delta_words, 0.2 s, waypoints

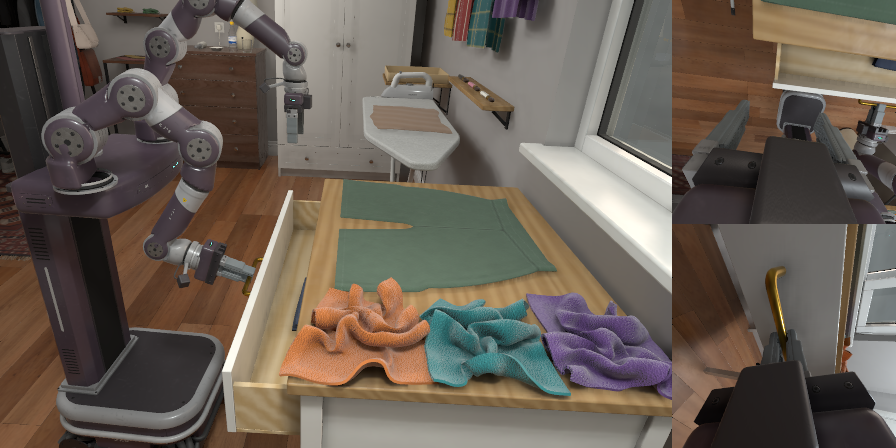R -195 616 982, 95 32 -6, 32 -95 -2, 12. L -106 359 1350, 0 100 0, -10 0 -100, 94. Base. Camera 680, 1 43 90, 100 -3 0

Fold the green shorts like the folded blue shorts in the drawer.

R right 7 near 3 tipaway 1 cw 1 close 11 L right 1 near 2 tipaway 0 B517501500
